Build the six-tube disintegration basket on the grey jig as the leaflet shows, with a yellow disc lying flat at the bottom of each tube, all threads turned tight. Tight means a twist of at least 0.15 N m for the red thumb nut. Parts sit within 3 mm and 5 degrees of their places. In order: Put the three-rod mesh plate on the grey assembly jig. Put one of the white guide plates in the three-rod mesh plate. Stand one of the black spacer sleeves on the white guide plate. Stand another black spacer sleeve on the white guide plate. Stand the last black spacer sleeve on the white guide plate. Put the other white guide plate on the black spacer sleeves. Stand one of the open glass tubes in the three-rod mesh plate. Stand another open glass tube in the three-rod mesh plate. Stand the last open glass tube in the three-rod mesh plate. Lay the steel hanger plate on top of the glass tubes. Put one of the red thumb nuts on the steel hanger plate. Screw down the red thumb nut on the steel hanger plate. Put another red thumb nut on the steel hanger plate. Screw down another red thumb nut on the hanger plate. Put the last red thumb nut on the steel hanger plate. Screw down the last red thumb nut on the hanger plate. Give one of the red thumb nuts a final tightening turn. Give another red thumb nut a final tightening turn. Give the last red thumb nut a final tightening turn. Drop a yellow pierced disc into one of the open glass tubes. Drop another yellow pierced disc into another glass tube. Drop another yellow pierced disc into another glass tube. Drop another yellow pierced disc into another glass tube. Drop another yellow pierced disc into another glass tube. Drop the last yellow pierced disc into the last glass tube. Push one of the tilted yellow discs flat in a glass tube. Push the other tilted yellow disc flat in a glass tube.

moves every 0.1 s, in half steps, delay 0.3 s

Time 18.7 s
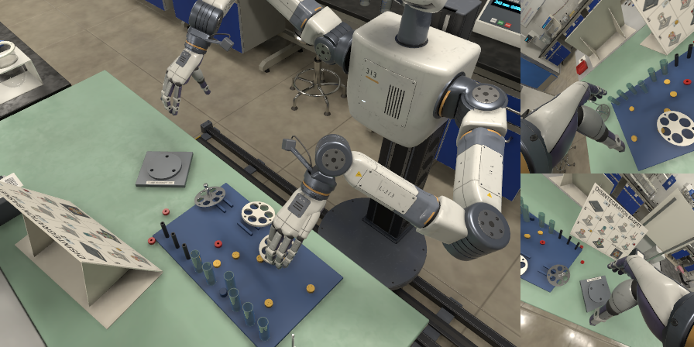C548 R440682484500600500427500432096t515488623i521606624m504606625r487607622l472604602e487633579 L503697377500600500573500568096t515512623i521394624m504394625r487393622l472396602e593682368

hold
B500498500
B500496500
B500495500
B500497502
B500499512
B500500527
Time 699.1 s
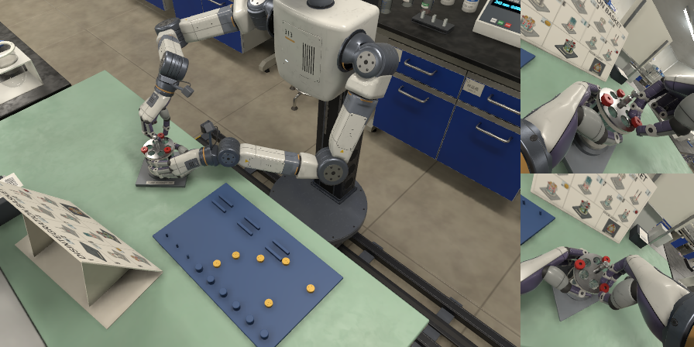C548 R408723497500600500421500439014t515531625i524560626m506560626r490540566l479539560e411693592 L407735486420519557558500581077t515499625i521407626m504406625r488406622l473408608e540747477

Rt502524491r500500497 Ll500500501
Ri498488496m500489495r500500497l501501497
Rr500500497 Lt500480500m500506500r501504501
Rr500500497l500500498
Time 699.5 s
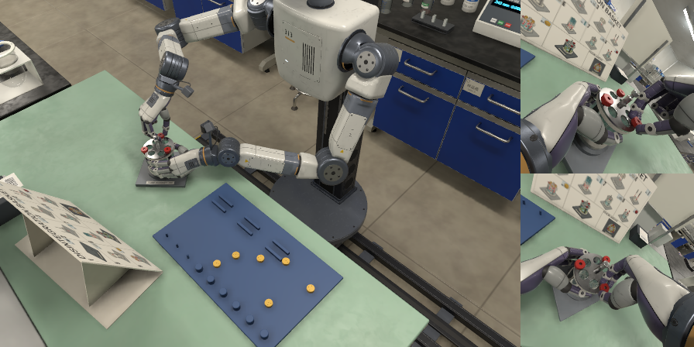C548 R408723497500600500421500439009t516534624i524559625m505559625r490540563l479539557e411693592 L407735486420519557558500581077t516499625i521407625m504406625r487407622l472408608e540747477

Rt502525490i497487495m500488495r500500497l500500498 Lt500479500l499498499
Rt502528488i497486494m500487494l500500498 Lr500503500
Rt503532486i497484493m499485493r500501497l500501498
Rt503532485m499485492l500501498 Lt500480500i500509501l499499500
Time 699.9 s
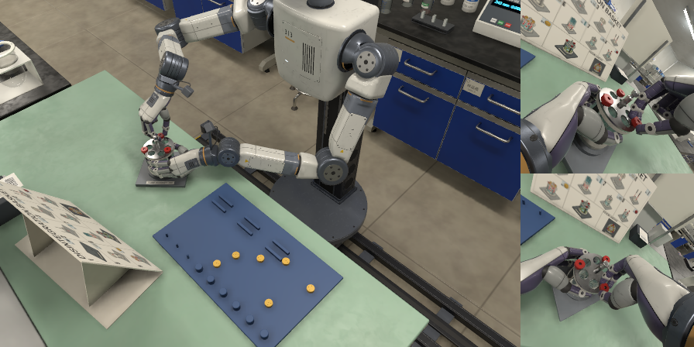C548 R408723497500600500421500439009t516534624i524558626m506558625r490540560l479540554e411693592 L407735486420519557558500581077t515499625i521407625m504406625r488406622l473410609e540747477

Ri496484493
R500500500500504500500m501487493r499501499l500501499
R500500498500512500500
R502500498500520500500
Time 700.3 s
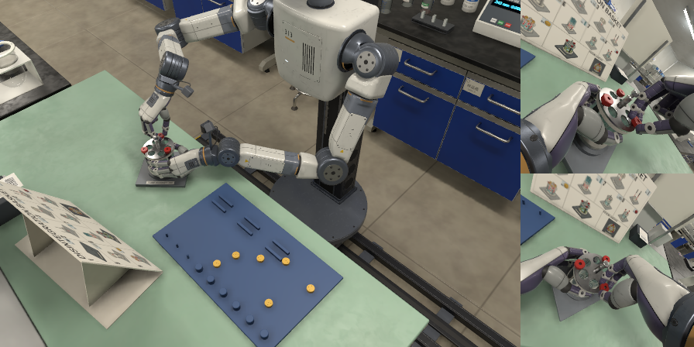C548 R408723497500600500421500439008t516534624i525558625m505557625r490541557l479541552e411693592 L407735486420519557558500581077t515499625i521407625m504406625r488406622l473410609e540747477

R502498498500524500500t502531485r500502499e497496478
R502500498500526500500
R502500498500526502500
R502500500500526500500
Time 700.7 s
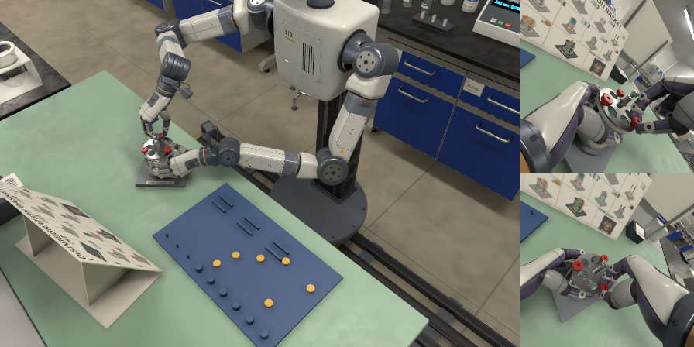C548 R408723497500600500415500447008t516534624i524558625m507558625r490542556l478541551e411693591 L407735486420519557558500582077t515499625i521407625m504406625r488406622l473409609e540747477

R500500500500526500500
R500498500500526500500
R500498500500526500500t507530486m498483492 Ll501500500
R500500500500526500500 Ll501500500
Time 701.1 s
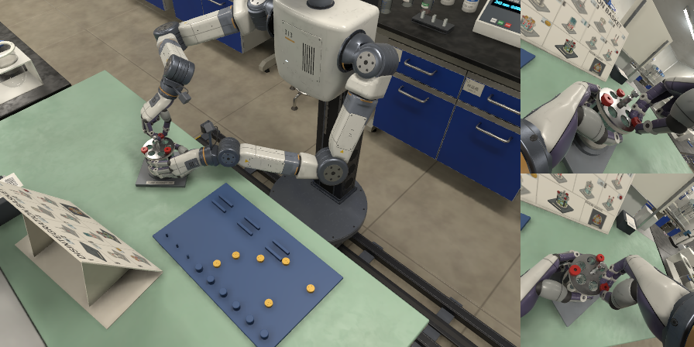C548 R408723497500600499407500464008t513535624i524558625m507559625r490543556l478541551e411693585 L407735486420519557558500581077t515499625i521407625m504406625r488406622l473409609e540747477

R500500500502526500500 Ll499500500
R500498500502526500500e499494476 Lr500504501
R500498500500526500500t510530486m500483491e497482476
R500498500500524500500e495478482 Ll499498499
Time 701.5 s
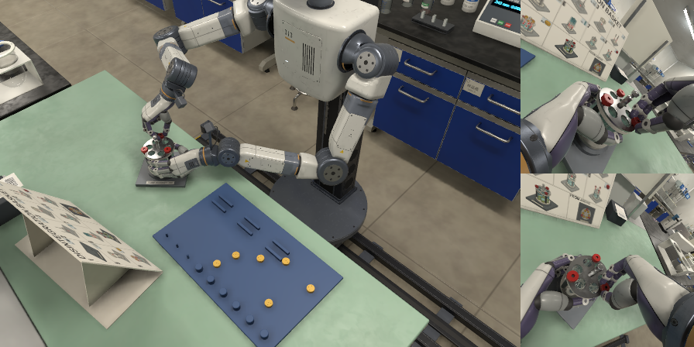C548 R408723496500600499402500481007t511536623i524557625m505559625r490543556l478541551e411694580 L407735486420519557558500581077t515499625i521407626m504406625r488406622l474410609e540747477

R500498502500518500500 Lr501503500
R500498502500512500500t512530486i496484493e498486492 Lr501502500
R500500502500510500500
R500498502500508500500e498486494 Lr500503500l499497499
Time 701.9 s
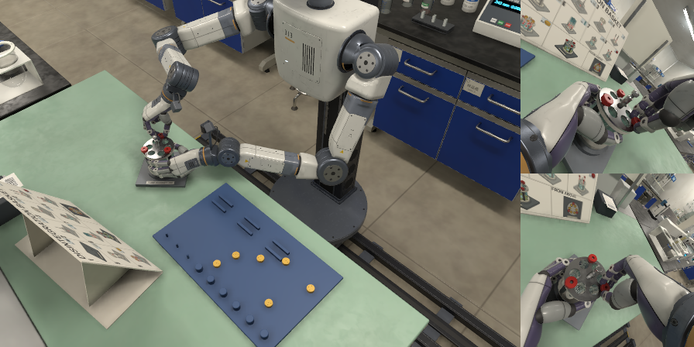C548 R408723496500600500400500495007t511536623i524557625m504559625r490543556l478541551e411692577 L407735486420519557558500581077t515499625i521407626m504406625r488406622l473411609e540747477

R500498500502508498500e498486492
R500498500502508498500
R500498502500510500500
R500498502500510500500e500492492
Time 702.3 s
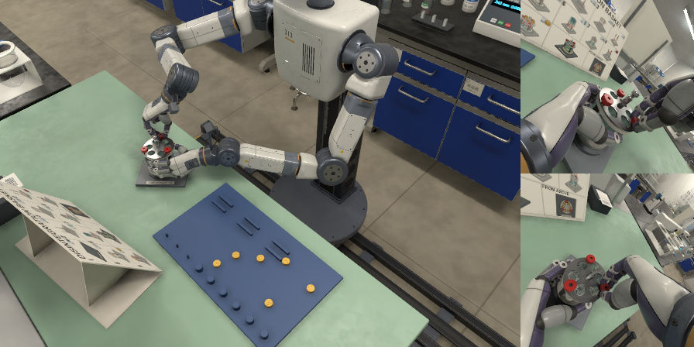C548 R408723496500600500400500502008t512535623i523557625m504558625r490543556l478541551e410689575 L407735486420519557558500581077t515499625i521407626m504406625r488406622l473411609e540747477

R500498502500510500500e498486494 Li499509501
R500498502500510500500e498484494 Ll500498499
R500498502500510500500e500490492
R500498502500508500500e500490492 Ll499498499
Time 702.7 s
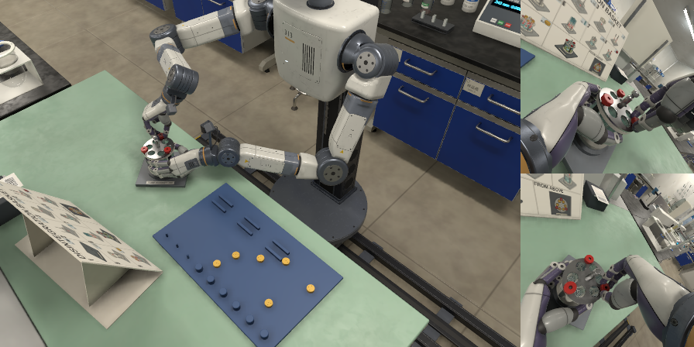C548 R408723496500600500400500507008t512535623i523557625m504558625r490543556l478541551e410689574 L407735486420519557558500581077t515499625i521407626m504406625r488406622l473411609e540747477

R500498502500508500500t512531486i497482492m501484492e500490492
R500498502500508500500
R500498500500510500500
R500500500500510500500e500490492
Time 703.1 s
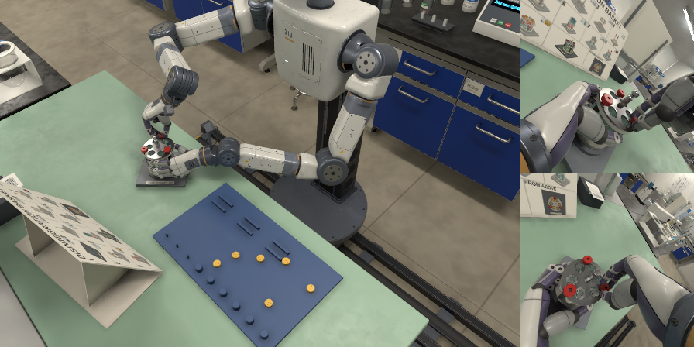C548 R408723496500600500401500513008t512535624i523557625m504558625r490543556l478541551e410686573 L407735486420519557558500581077t515499625i521407626m504406625r488407622l474412610e540747477

R500500498500510500500i494482491m502486493e500486490
R500498498500512500500e498476492
R500498500500518500500e499470484
R500500500500524500500e499464482
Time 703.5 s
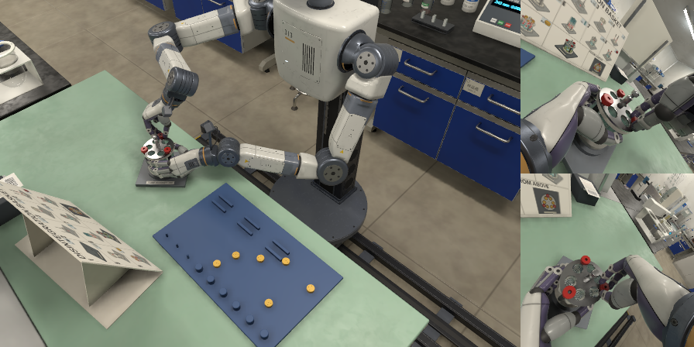C548 R408723497500600500402500519006t514536624i526557625m503557624r490543556l478541551e410685571 L407735486420519557558500581077t515499625i521407626m504406625r488406622l474412610e540747477

R500500498500526500500e501464478
R500498498500524498500e501470482
R500498498500518498500t512531485i495481491e501476486
R500500500500512500500
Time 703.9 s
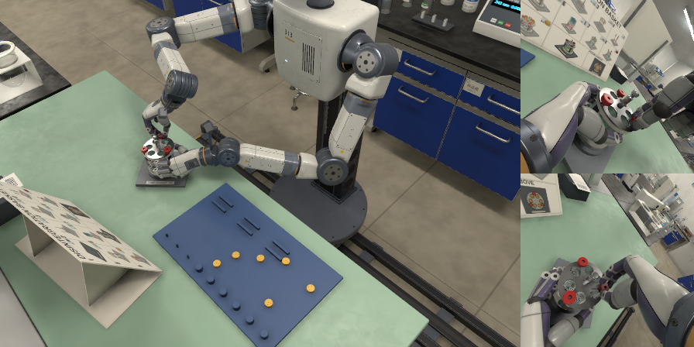C548 R408723497499600500405499531007t513535624i525557625m506558625r490543556l478541551e410680569 L407735486420519557558500581077t515499625i521407626m504406625r488406622l474412610e540747477

R500500500500510500500e502486490
R500500498500508500500i492481491e502490492
R500498498500508500500e502486490
R500500498500512500500t513531485i492481490m499484492e502488492
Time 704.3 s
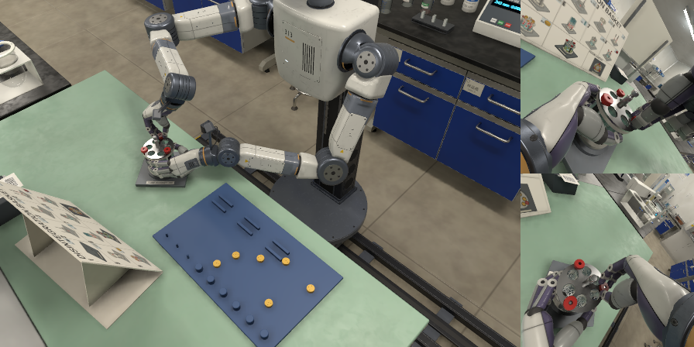C548 R408723497500600500409500541006t513535624i528555624m506558625r490543556l478541551e410675566 L407735486420519557558500581077t516499625i521407626m504406626r488406622l474412610e540747477

R500500498500520500500e503484484
R500498498500520500500e503482484 Le502496502
Rt514532485i495481491
hold
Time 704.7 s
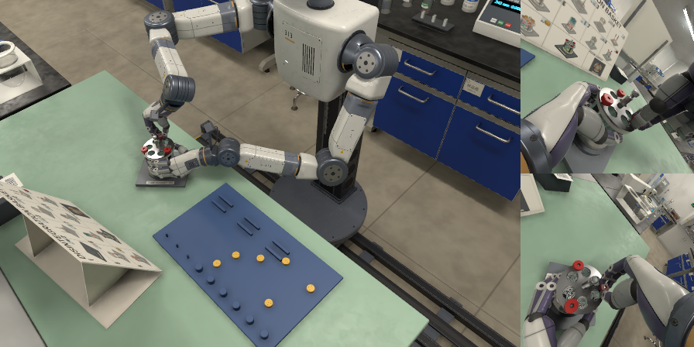C548 R408723497500600500412500547007t513535624i525557625m506558625r490543556l478541551e410673565 L407735486420519557558500581077t515499625i521407626m504406626r488406622l474412610e540748477

hold
Rt514532484i494480490
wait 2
Rt513530486i492480490m499485493
Rt507515495i495490496m500493497
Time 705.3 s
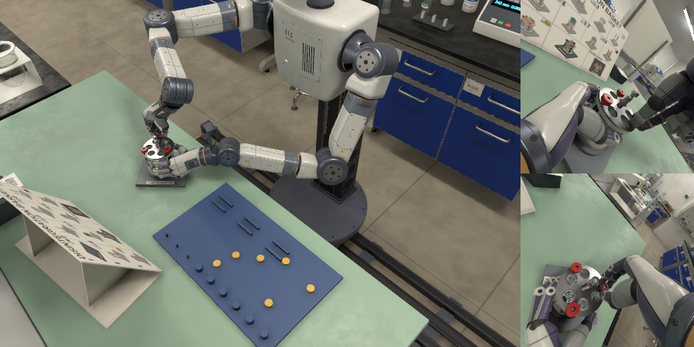C548 R408723497500600500415500553007t514535624i527556625m506558625r490543556l478541551e411670563 L407735486420519557558500581077t515499625i521407626m504406626r488406622l473412609e540747477

Rt500499500i500501500m500501500
Rt500498500i501502500m500502500
Rt501496500i501504500m500504500
Rt501492500i500510500m500509500r500498502l500499501
Rt501492500i498510500m500509499r500499504l501497503
Rt500496500i497506500m500505500r500497504l501498505
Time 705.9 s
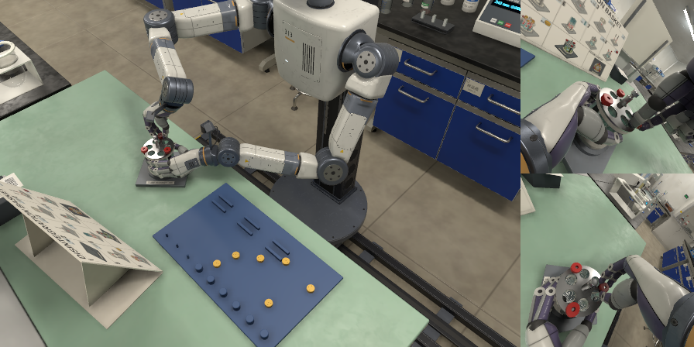C548 R408723496500600500415500553012t514532624i528558625m506561626r490543556l478541551e411670563 L407735486420519557558500581077t515499625i521407626m504406626r488406622l473412609e540747477

Rm500501500r500499506l500499503
Ri498500500m500499500r500500504l500500502
Rr500500504l500500502
Rm500499500
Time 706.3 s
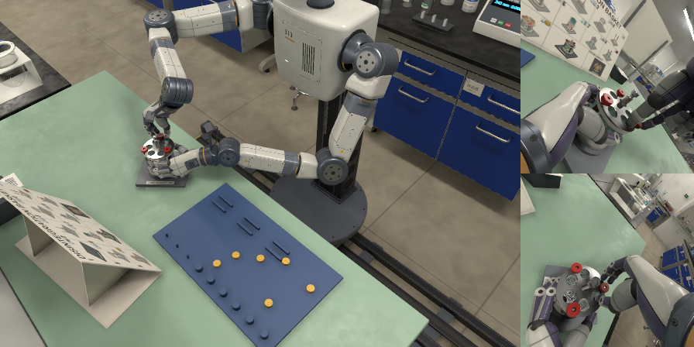C548 R408723496500600500415500553028t515525624i525568625m506569625r490540560l479539555e411670563 L407735486420519557558500581077t515499625i521407626m504406626r488406622l473412609e540747477

Rr500500502l501500502
Rl501500502
Rr500500501 Lr500504501
Rl500500501
hold
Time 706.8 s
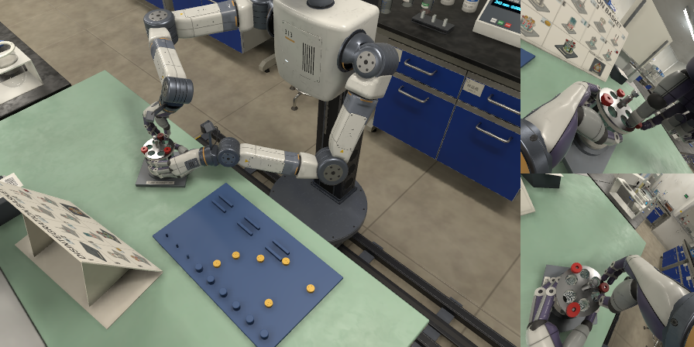C548 R408723496500600500415500553027t515526624i524568625m506568625r490540566l479539559e411670563 L407735486420519557558500581077t515499625i521407626m504406626r488406622l473411609e540747477

Lt499480500r500503500
Lr500502500
hold
Lr500503500
hold
Lt500480500
Lr500504500
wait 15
R500488500500494500500e500484502
R500478500500486500500e498470510 Ll499499500
R500478500500468500500e499444520
R500488500500450498500e499430534
R500494502502438498500e498436548
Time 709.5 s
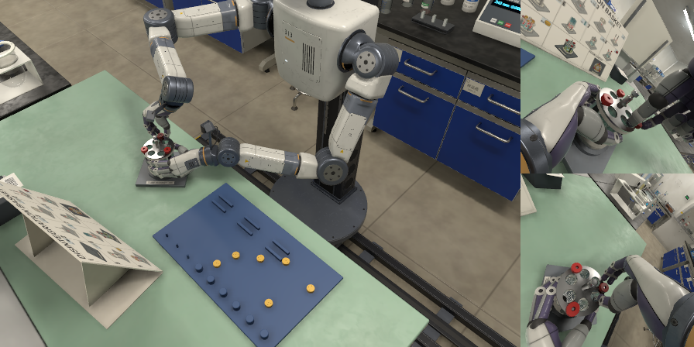C548 R408722496499600500414500551027t515526624i524568625m506568625r490540566l479539559e411670563 L407735486420519557558500581077t515499625i521407626m504406626r487406622l473410609e540747477

R500492500500434500500
R500494500500432500500
R500496500500432500500
R498494500500432500500
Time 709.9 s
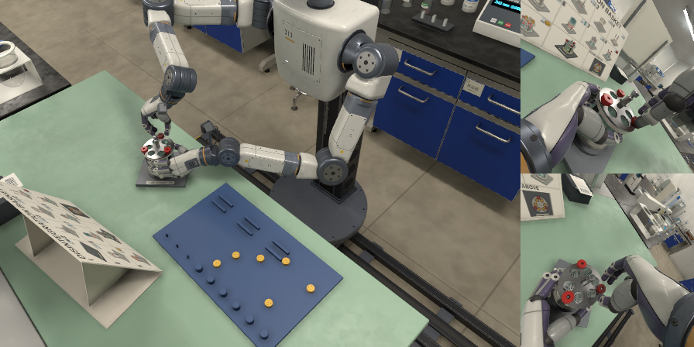C548 R408719496500600500401500514027t515526624i524568625m506568625r490540566l479539559e410657571 L407735486420519557558500581077t515499625i521407626m504406626r487406622l473410609e540747477

R498494500500434500500
R500494502500438500500
R500498502500442500500
R500504500498456500500
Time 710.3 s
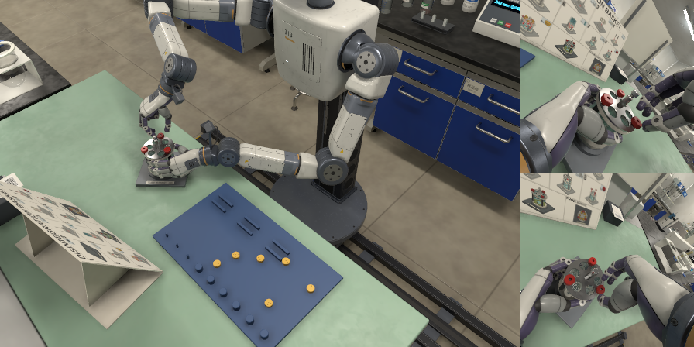C548 R408718496500600501405500469027t515526624i524568625m506568625r490540566l479539559e409658584 L407735486420519557558500581077t515499625i521407626m504406626r487406622l473410609e540747477

R500508500498472500500
R500506500500486498500
hold
R500500500500500500500
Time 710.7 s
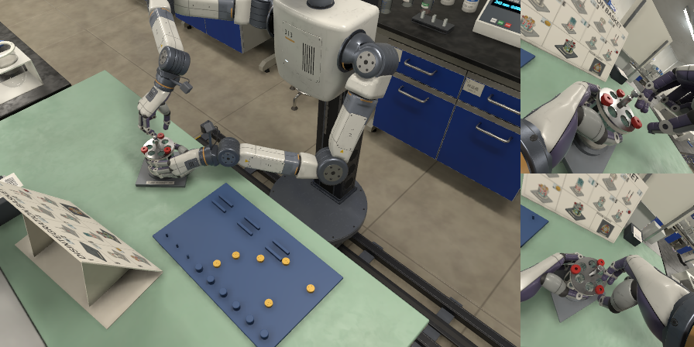C548 R408718497499600500418500442027t515526624i524568625m506568625r490540566l479539559e409659591 L407735486420519557558500581077t515499625i521407626m504406626r487406622l473410609e540747477

hold
hold
Ll500499500
hold
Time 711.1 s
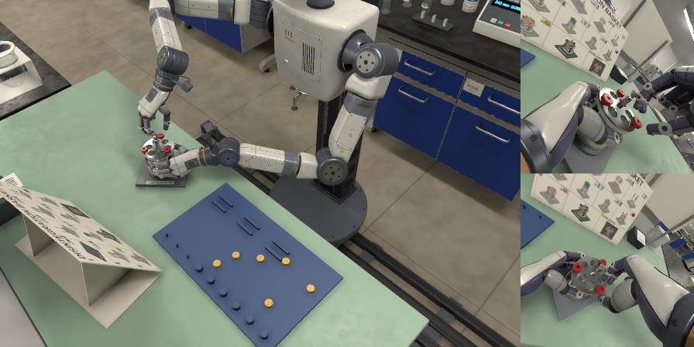C548 R408719497500600500421500439027t515526624i524568625m506568625r490540566l479539559e409660593 L407735486420519557558500581077t515499625i521407626m504406626r487406622l473410609e540747477

Ll500501500
Lr501504501l499499500
Lm499506500
hold
Lt500481500i500510500m500506500r500503500
hold
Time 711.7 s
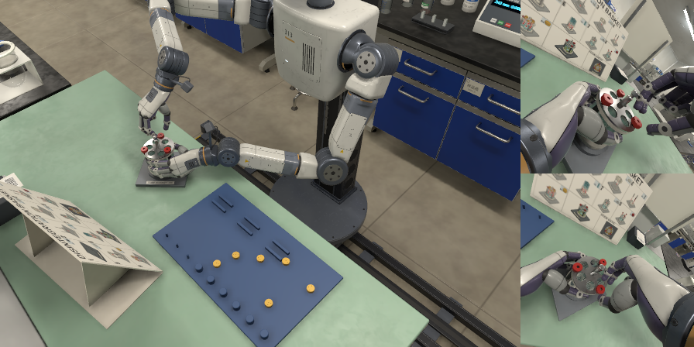C548 R408719497500600500420500439027t515526624i524568625m506568625r490540566l479539559e409660593 L407735486420519557558500581077t515499625i521407626m504406626r488406622l473412609e540747477

hold
Li500509501
Lr500504501
Ll499500500
R500506500 Ll500501500
R500516500 Lr500503500l500499500
R498524500 Lr500502500
R498522500500498498500
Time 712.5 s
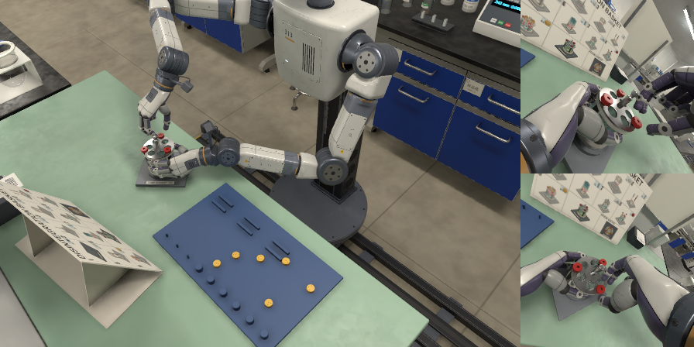C548 R408719497500600500420500439027t515526624i524568625m506568625r490540566l479539559e409660593 L407735486420519557558500581077t515499625i521407626m504406626r487406622l473411609e540747477

R500516500 Lr500503500
R500510500
hold
Lr500504500
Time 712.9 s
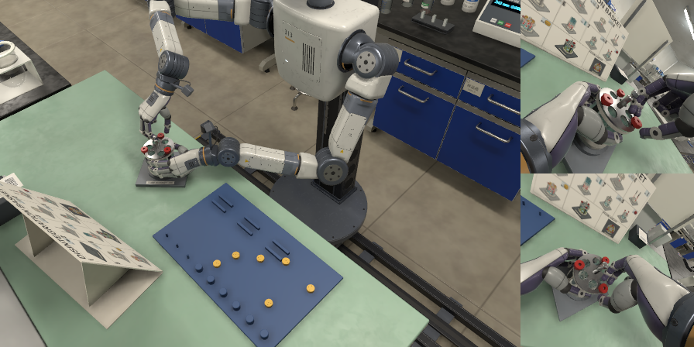C548 R408723497501600500421501439027t515526624i524568625m506568625r490540566l479539559e409662593 L407735486420519557558500581077t515499625i521407626m504406626r487406622l473411609e540747477

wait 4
Rt500504500i500497500m500495500 Li499510501
hold
Rt500504500i500496500m500495500
Rt500504500i500496500m500495500
Rm500495500
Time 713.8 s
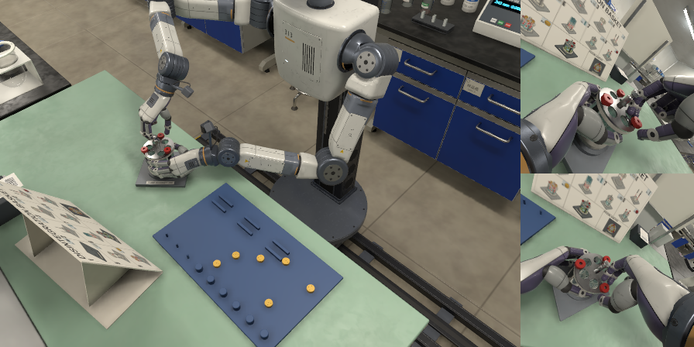C548 R408724497501600500421501439025t515526624i524567625m506567625r490540566l479539559e408663593 L407735486420519557558500581077t515499625i521407626m504406626r487406622l473411609e540747477

Rt500503500i500496500m500495500
Rt500499500i500496500m500500499
Ri500496500m500501499
Ri500498500
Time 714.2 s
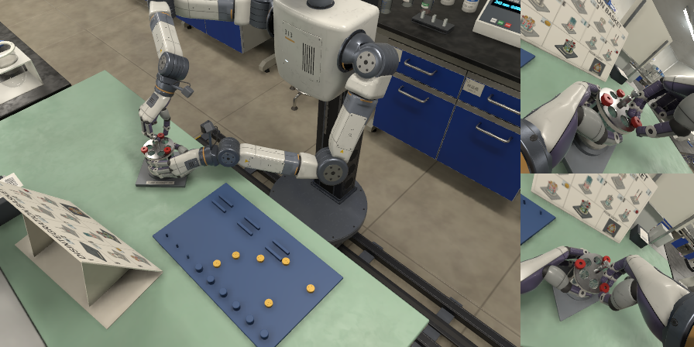C548 R408724497501600500421501439015t515531624i524562625m506561626r490540566l479539559e408662593 L407735486420519557558500581077t515499625i521407626m504406626r487406622l473411609e540747477

Rt501511497i499497498m500494498r500500499
Rt502520494i498493497m500489496r500500497l501500498
Rt502517495m500491497
Rt502519493i498491497m499490496r500500497l501501497
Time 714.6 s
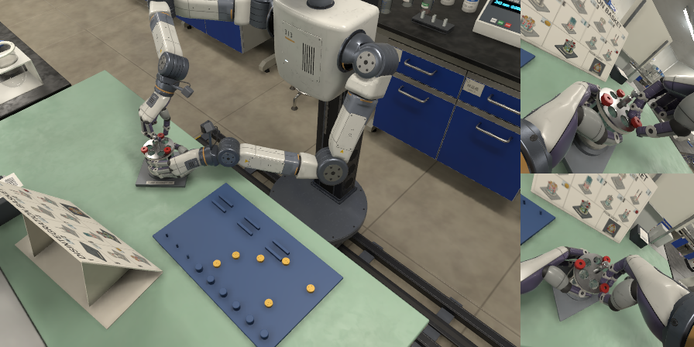C548 R408723497501600500421501439015t515530624i524559625m506561625r490540566l479539559e408662593 L407735486420519557558500581077t515499625i521407626m504406626r487406622l473411609e540747477

Rt502522492i498489496m499489495r500500497 Lr501504501
Rr500500497l500500498
Rr500500497l500500498
Rt501521492r500500497l500500498 Lr500503500
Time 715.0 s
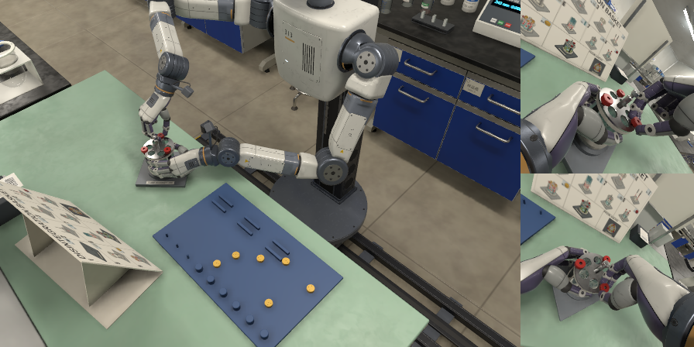C548 R408724497501600500421501439010t516533624i524559625m506558625r490540562l479539556e408663593 L407735486420519557558500581077t515499625i521407626m504406626r487406622l473411609e540747477

hold
Rr500501498l500501498
hold
R500498498500504502500 Lr500504501
R500498498500512502500r499501499l500501499
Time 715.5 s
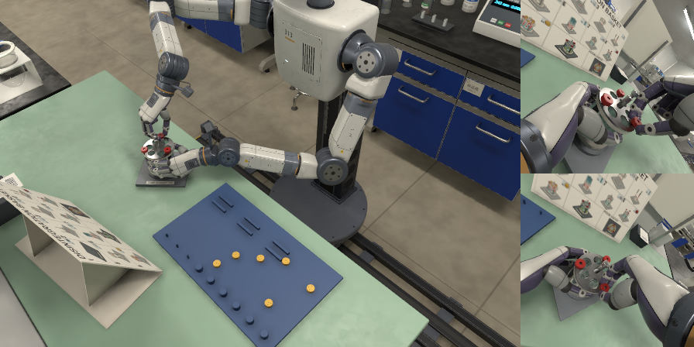C548 R408724497501600500421501439010t515533624i524559625m506558625r490540558l479540553e408663593 L407735486420519557558500581077t515499625i521407626m504406626r488406622l473411609e540747477

R500498498498522500500e499490484
R500498500500526500500 Lr500503500
R500498500500526500500i498491497r500501499 Lr500502500
R502498500500526500500
R500498500500526500500 Lr500503500
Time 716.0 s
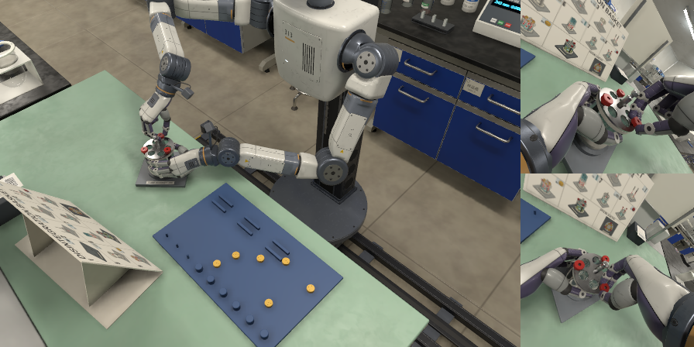C548 R408723497500600500415500447010t514534624i524558625m506558625r490542557l478541552e408661590 L407735486420519557558500582077t515499625i521407626m504406626r487406622l473411609e540747477

R500498500500526500500
R500498500500526500500t505522491i498490496m500487494
R500498500500526500500t507526489i498489495m499486493 Lr501504500
R502498500502524500500t508529488i497488495m499484492
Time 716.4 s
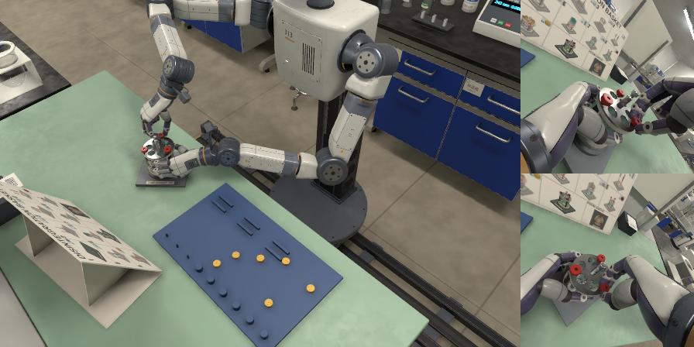C548 R408723496500600500407500462009t512534624i524558625m506559625r490542556l478541551e408661585 L407735486420519557558500581077t515499625i521407626m504406626r487406622l473411609e540747477

R502498500500518500500t509530487i497488495m499483491
R500498500500512500500 Lt499480500
R500498502500508500500m498482491 Lr500504501
R502498500500508500500
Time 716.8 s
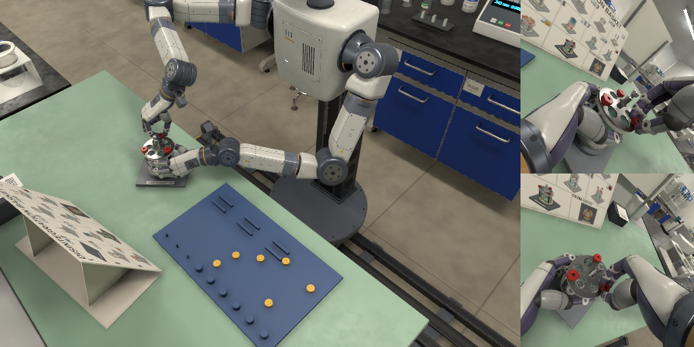C548 R408724496500600500403500476008t510535623i524557624m506559625r490542556l478541551e408661582 L407735486420519557558500581077t515499625i521407626m504406626r488407622l473411609e540747477

R502498500500510500500t511530486
R500498502500510500500 Lr500503500
R500498502502510500500 Lr500502500
R500498500500510500500t508528487m503487493
